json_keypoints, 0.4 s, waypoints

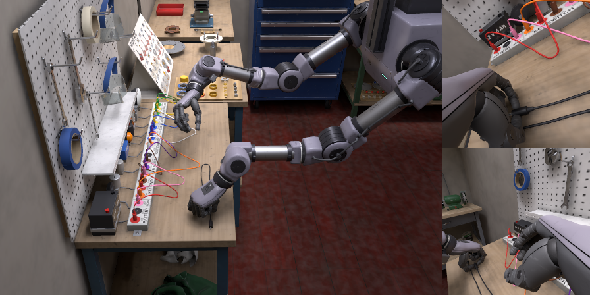R 690 -40 178, -18 68 -71, 87 45 21, 22, tips 15 28 124, 22 66 125, 5 65 125, -11 40 66, -27 38 59. L 683 206 0, 0 0 -100, -98 -18 0, 1, tips 15 -33 108, 22 -55 109, 5 -43 72, -11 -40 64, -27 -38 58. Base. Camera 783 1297 1000, -12 -82 -56, -99 14 0
{"right": {"points": [712.1, -122.1, 262.9, 672.0, -49.8, 173.3, 709.0, -30.9, 182.1], "thumb": [15.2, 28.2, 124.2], "index": [22.1, 65.8, 125.3], "middle": [5.0, 65.5, 125.0], "ring": [-11.3, 39.9, 66.0], "little": [-27.1, 37.9, 59.5]}, "left": {"points": [682.5, 205.9, 120.2, 672.2, 204.2, 0.2, 692.9, 207.9, 0.3], "thumb": [15.2, -33.3, 108.3], "index": [21.6, -55.3, 109.2], "middle": [5.0, -43.4, 72.3], "ring": [-11.3, -39.7, 64.2], "little": [-27.1, -37.8, 57.7]}, "base": [0.0, 0.0, 0.000]}

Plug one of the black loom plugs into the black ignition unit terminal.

{"right": {"points": [712.1, -122.3, 263.1, 672.1, -50.0, 173.5, 709.0, -31.1, 182.3], "thumb": [15.2, 27.5, 124.1], "index": [22.0, 66.1, 125.3], "middle": [5.0, 65.9, 125.1], "ring": [-11.4, 39.8, 65.9], "little": [-26.7, 37.9, 58.9]}, "left": {"points": [689.6, 187.9, 152.2, 673.0, 169.8, 34.3, 692.6, 173.7, 32.6], "thumb": [16.5, -40.1, 105.3], "index": [20.7, -49.8, 106.3], "middle": [5.0, -43.4, 68.2], "ring": [-11.3, -39.7, 59.8], "little": [-27.1, -37.7, 54.9]}, "base": [0.2, 0.3, 0.000]}
